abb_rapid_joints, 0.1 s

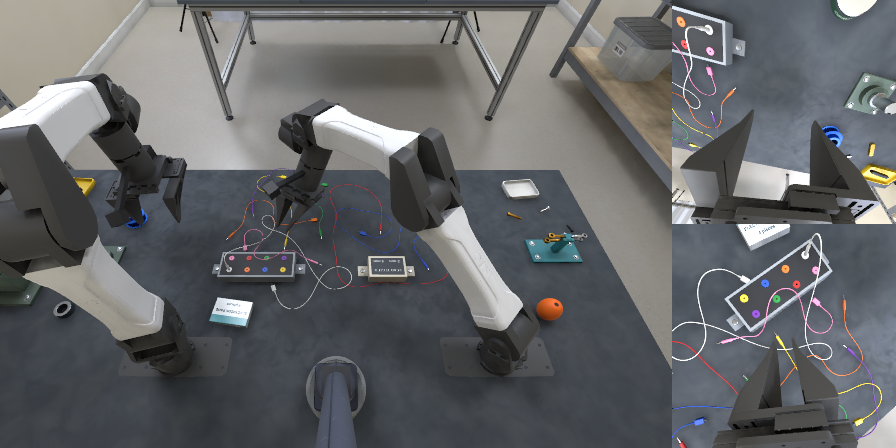R joints 44 55 48 77 60 68, 316 115 65, -35 37 -86, 44 87 20, 21. L joints -14 4 102 74 87 -12, 298 360 114, 0 -5 -100, -4 100 -5, 75. Head 0 54. Camera -87 0 635, 58 0 -81, 0 -100 0
T_ROB_R: MoveAbsJ [43.9,54.5,47.7,77.4,59.6,68.0], vmax, fine, tool0;
T_ROB_R: g_MoveTo 20.6;
T_ROB_L: MoveAbsJ [-14.0,4.2,102.0,74.5,87.3,-11.8], vmax, fine, tool0;
T_ROB_L: g_MoveTo 75.0;
Set_head [0.0,54.5];

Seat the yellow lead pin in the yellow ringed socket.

T_ROB_R: MoveAbsJ [42.8,56.4,47.8,78.6,58.1,71.8], vmax, fine, tool0;
T_ROB_R: g_MoveTo 20.5;
Set_head [0.1,54.5];
